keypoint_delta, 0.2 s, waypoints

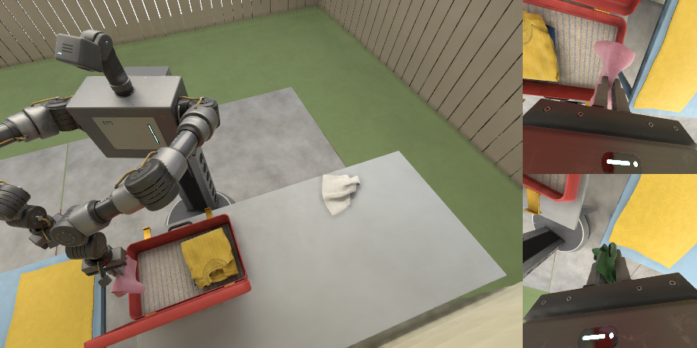R -744 913 346, 0 100 0, -53 0 -85, 17. L -508 886 225, -4 100 -9, -95 -7 -31, 8. Base. Camera 1146, -2 82 57, 100 3 0

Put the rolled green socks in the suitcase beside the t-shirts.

R500500500498500496502500504 L473508481503501499495500496 B500500501
